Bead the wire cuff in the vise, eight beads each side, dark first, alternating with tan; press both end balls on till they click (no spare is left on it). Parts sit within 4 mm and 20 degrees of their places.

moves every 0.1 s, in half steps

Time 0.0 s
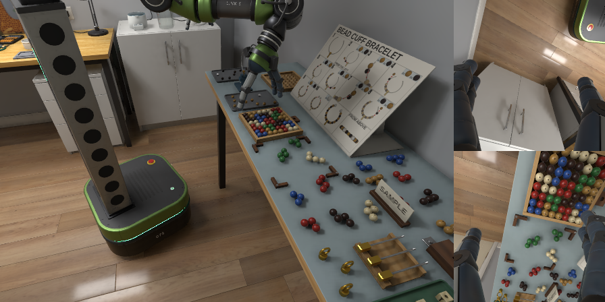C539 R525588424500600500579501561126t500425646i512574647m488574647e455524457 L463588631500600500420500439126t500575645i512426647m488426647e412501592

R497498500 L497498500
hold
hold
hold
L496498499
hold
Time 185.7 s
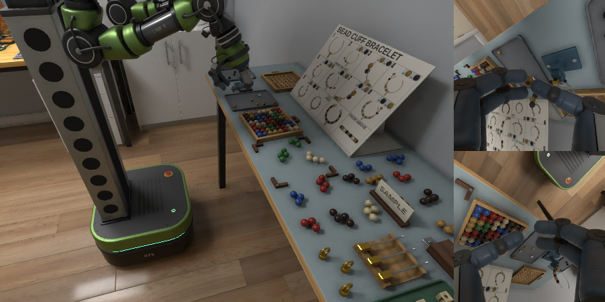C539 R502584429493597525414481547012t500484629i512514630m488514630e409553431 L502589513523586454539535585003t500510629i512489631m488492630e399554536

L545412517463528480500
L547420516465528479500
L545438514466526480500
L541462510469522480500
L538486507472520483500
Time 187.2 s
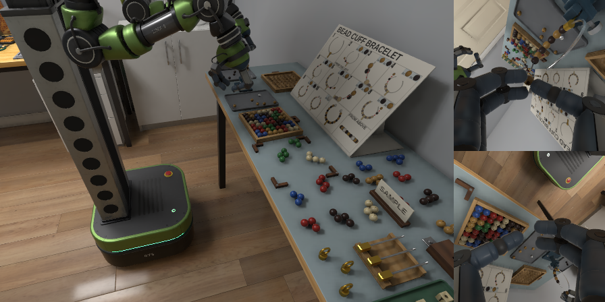C539 R502584429493597525414481547012t500484629i512514630m488514630e409553431 L519584514519552417571551548003t500510629i512489631m488492630e411552539

L499500499
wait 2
L499500499
L500502497
L500504494
L500506492
L501508490
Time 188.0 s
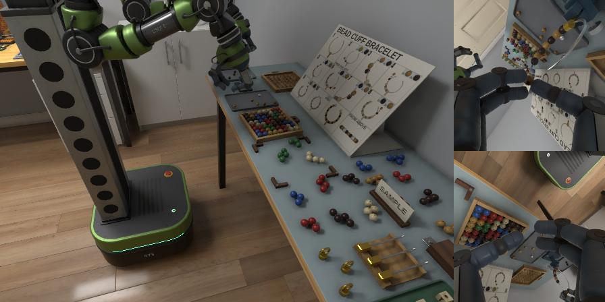C539 R502584429493597525414481547012t500484629i512514630m488514630e409553431 L520585514519552417571551548003t500510629i512489631m488492630e412552539

L501508490
L501506490
L500506492
L500506492
L500506492
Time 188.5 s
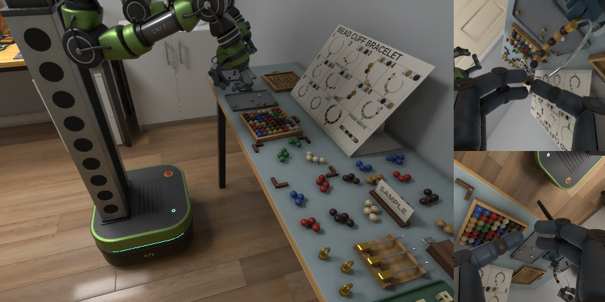C539 R502584429493597525414481547012t500484629i512514630m488514630e409553431 L520587512518552417571551548003t500510629i512489631m488492630e412552539

L500506492
L501506490
L501508490
L501508490
L500508492
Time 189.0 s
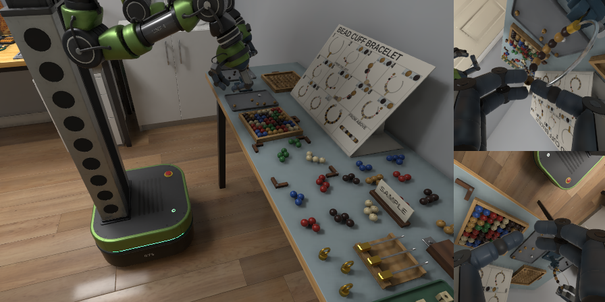C539 R502584429493597525414481547012t500484629i512514630m488514630e409553431 L521588510518552417571551548003t500510629i512489631m488492630e412552538

L499506493
hold
hold
L499500499
hold
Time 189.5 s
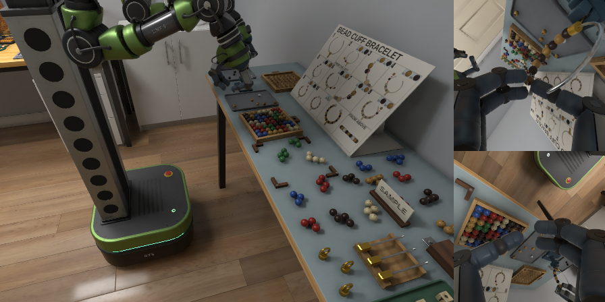C539 R502584429493597525414481547012t500484629i512514630m488514630e409553431 L521589509518552417571551548003t500510629i512489631m488492630e412552538

hold
R499498507 Li500501499
R497500517 L499498501t500499500i500501500
R494500534499498499500 L497494506t500502500i500498500m500498500
R493500552497496497500 L494488514t500503500i500497500m500497500
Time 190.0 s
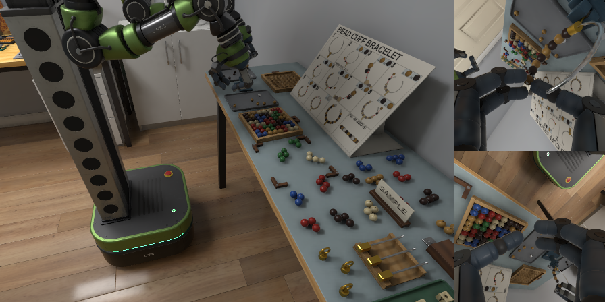C539 R502584432493597525414482547012t500484629i512514630m488514630e409553431 L521589509518552417571551548003t500510630i512488631m488492630e412552538

R492500574496492496500 L490476527t500505500i500496500m500495500
R490500595496492496500 L487464541i500498500
R489502616496490496500 L490452561504498501500m500497501
R489502630496490496500 L490446581508498503500m500498501
R489502639496488496500 L480450602514496506500
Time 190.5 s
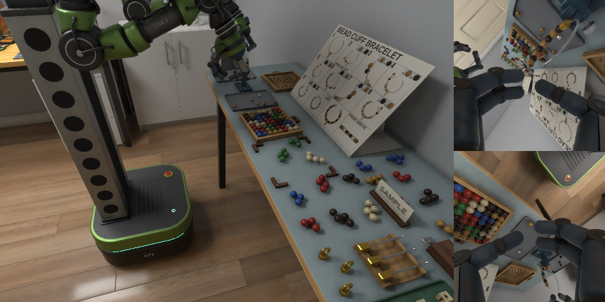C539 R501584450494598521411486543012t500484629i512514630m488514630e408552426 L520582518519554418571551549012t500515630i512485631m488487631e412552540

R490502643496488496500 L465460617518494507500m500499500
R489500644494488494500 L448478626520494508500
R489500644494490494500 L436492626521492510500
R489496644494490494500 L426504624523492511500
R492494644494490494500 L422510623523492511500
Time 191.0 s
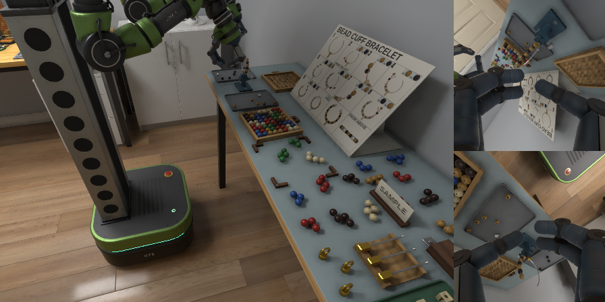C539 R499585479497599516407491536012t500484629i512514630m488514630e419554427 L510578543520565427565547559013t500515630i512485631m488486631e409552542

R494490644494488494500 L422512623523494511500
R496488643494488494500 L422514623523494511500
R499488643494488494500 L425512623524494513500
R501492643494488494500 L426512619524494513500
R506502641494488494500 L431510612523494511500
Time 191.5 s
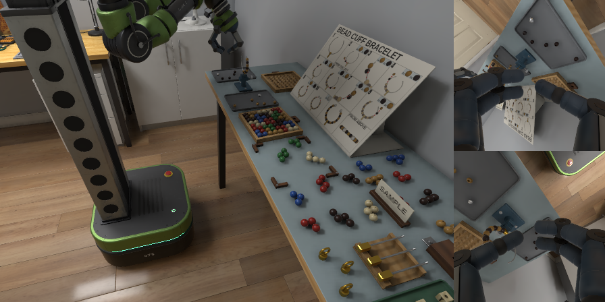C539 R499583509500599510404497529012t500484629i512514630m488514630e432553442 L495581568517577439559542569013t500515630i512485631m488486631e406553544

R511516639496488496500 L436510603520494511500
R518536632497488497500 L445510589517496508500
R525554622500490500500 L453510578514496508500
R530572606501490501500 L462508561513498507500
R531586593503490503500 L469506548511498506500
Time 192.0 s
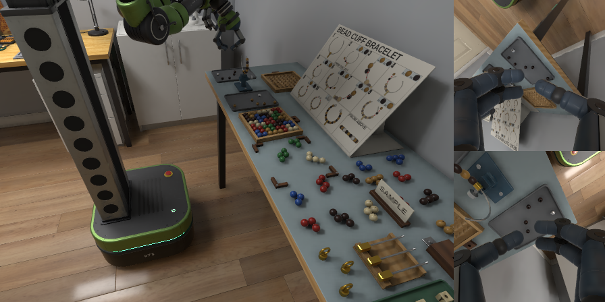C539 R503591535500600507402499521012t500484629i512514630m488514630e442547461 L484583587514584448554537576013t500515630i512485631m488486631e405553546

R530594575503492503500 L477502534
R525594559503494503500 L484502521506498503500
R520588540504496501500 L492500511
R514580525
R508568514503498500500
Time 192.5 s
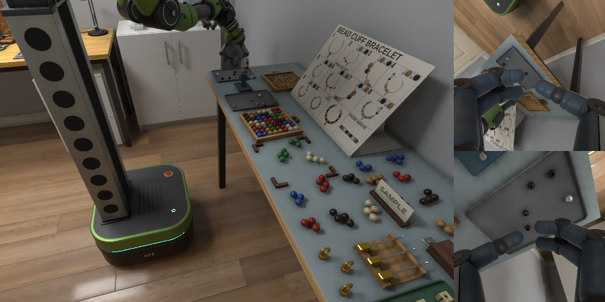C539 R508609548498600508402497517012t500484629i512514630m488514630e448540472 L481584592513587452552535578013t500515630i512485631m488486631e405553547

R504554507
R503538503
R500526500
hold
hold
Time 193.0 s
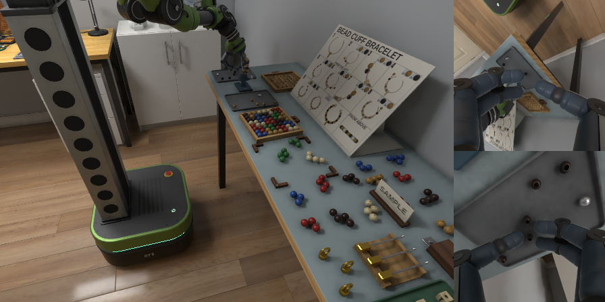C539 R509618549498600509401496516012t500484629i512514630m488514630e450538475 L481584592513587452552535578013t500515630i512485631m488486631e405553547

hold
R499500496
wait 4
R500496497 L497498494
hold
hold
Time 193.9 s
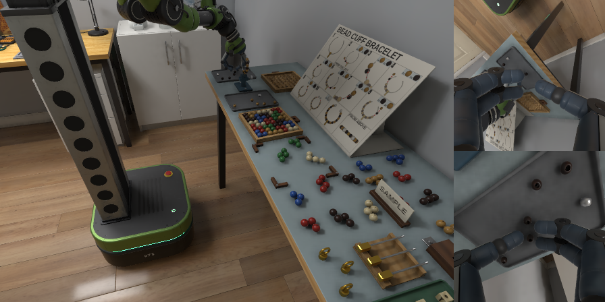C539 R509618549498600509401497516012t500484629i512514630m488514630e450538475 L481584592513587452552535578013t500515630i512485631m488486631e405553547

R499498496
hold
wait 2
R500502497
R499508496
R499514496
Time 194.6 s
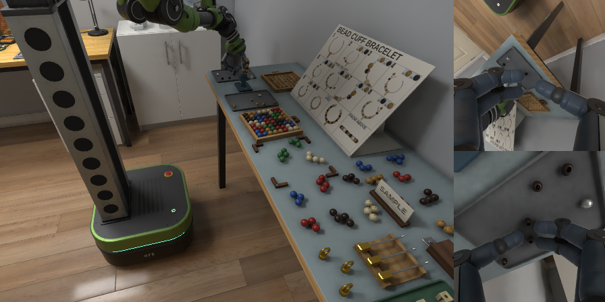C539 R509619549498600509401496516012t500484629i512514630m488514630e450538475 L481584592513587452552535578013t500515630i512485631m488486631e405553547

R497520494
R499520496
R499518496
R499512496
R499508499
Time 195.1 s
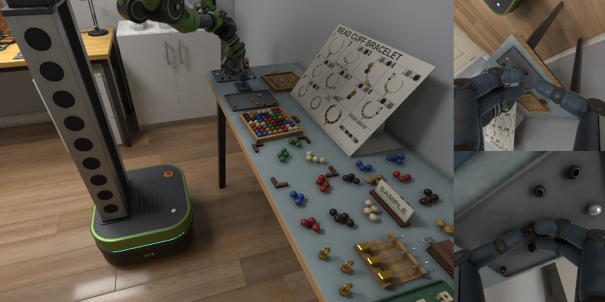C539 R509622548498600509401496516012t500484629i512514630m488514630e451537476 L481584592513587452552535578013t500515630i512485631m488486631e405553547

hold
hold
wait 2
Rt500505500i500495500m500495500
hold
Ri500495500m500495500
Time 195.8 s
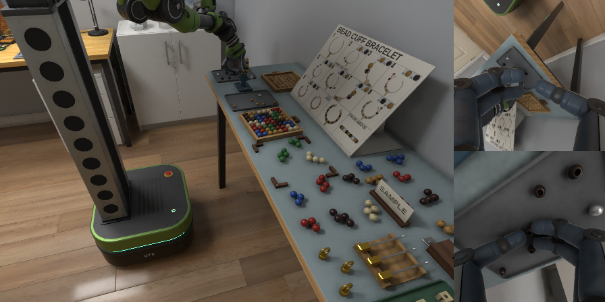C539 R509623549498600509401497516005t500488629i512511631m488510631e451537476 L481584592513587452552535578013t500515630i512485631m488486631e405553547

Rt500505500i500495500m500495500
R499498496t500499500i500501500m500495500
Rt500501500i500499499m500498500
Rt500501499i500498499m500501500
hold
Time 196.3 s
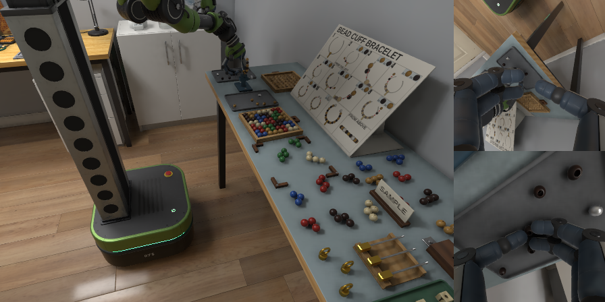C539 R509623548498600509401497516003t500489630i512511631m488507631e451537476 L481584592513587452552535578013t500515630i512485631m488486631e405553547

Rt500502499i500497499m500501499
hold
hold
hold
R499498499
R499496499
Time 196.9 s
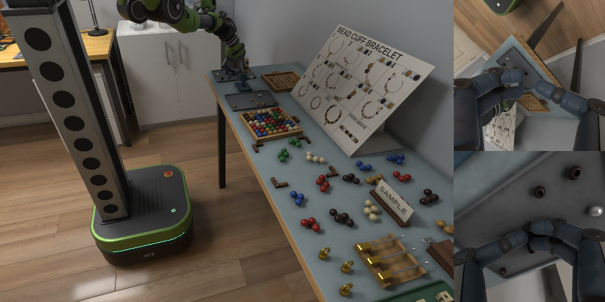C539 R509623548498600509401496516002t500489629i512510631m488507630e451537476 L481584592513587452552535578013t500515630i512485631m488486631e405553547

R499494499
R499490499
hold
hold
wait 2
R499490499
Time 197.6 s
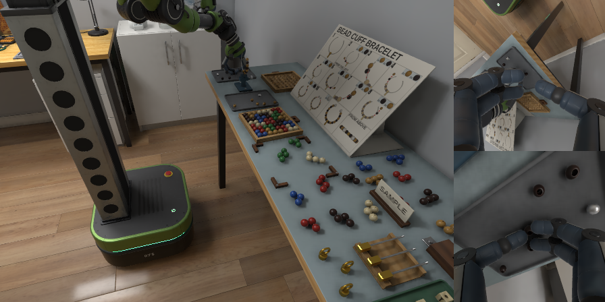C539 R509622548498600509401497516002t500489629i512510631m488507630e451537476 L481584592513587452552535578013t500515630i512485631m488486631e405553547

R497480497
R494464494504502501500
R489446492511502503500
R484424487520504506500
R479406479528506508500
